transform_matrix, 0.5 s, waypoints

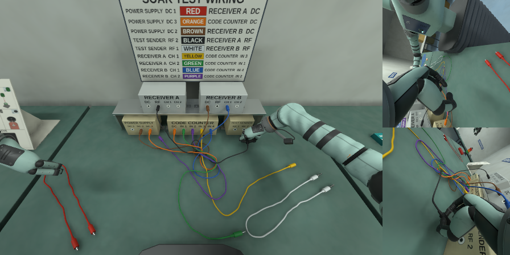R 547 -243 34, 18 0 -98, 0 100 0, 2, tips 16 28 91, 15 47 92, 6 38 53. L 334 353 201, 32 -12 -94, 34 94 0, 8, tips 15 -25 90, 14 -55 92, 5 -36 62. Base. Head 0 39. Camera 151 1 554, 68 0 -73, 0 -100 0
right matrix: -0.984 -0.004 0.176 0.547 -0.004 1.000 -0.001 -0.243 -0.176 -0.002 -0.984 0.034; gripper: 0.002; thumb: 0.016 0.028 0.091; index: 0.015 0.047 0.092; middle: 0.006 0.038 0.053
left matrix: -0.882 0.342 0.324 0.334 0.320 0.940 -0.123 0.353 -0.347 -0.005 -0.938 0.201; gripper: 0.008; thumb: 0.015 -0.025 0.090; index: 0.014 -0.055 0.092; middle: 0.005 -0.036 0.062
base: 0.000 0.000 0.000
head: 0.000 0.681

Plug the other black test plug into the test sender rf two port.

right matrix: -0.993 -0.036 0.110 0.555 -0.036 0.999 0.003 -0.244 -0.110 -0.001 -0.994 0.036; gripper: 0.000; thumb: 0.016 0.047 0.080; index: 0.020 0.027 0.075
left matrix: -0.882 0.342 0.324 0.334 0.320 0.940 -0.122 0.353 -0.346 -0.004 -0.938 0.201; gripper: 0.009; thumb: 0.014 -0.025 0.090; index: 0.014 -0.054 0.092; middle: 0.005 -0.037 0.062
